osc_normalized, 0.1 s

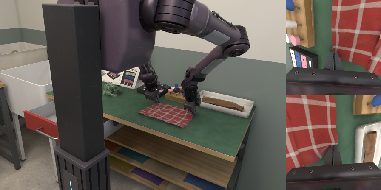R 575 -118 839, 52 2 -86, 86 3 52, 3. L 567 120 839, 52 2 -86, -86 -3 -52, 4. Base. Camera -536 -554 1404, 76 53 -38, 58 -81 2

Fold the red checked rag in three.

[-0.009, 0.000, 0.000, 0.003, -0.095, 0.000, 0.94, -0.012, -0.003, -0.003, 0.004, -0.098, 0.003, 0.93, 0.000, 0.000, 0.000]
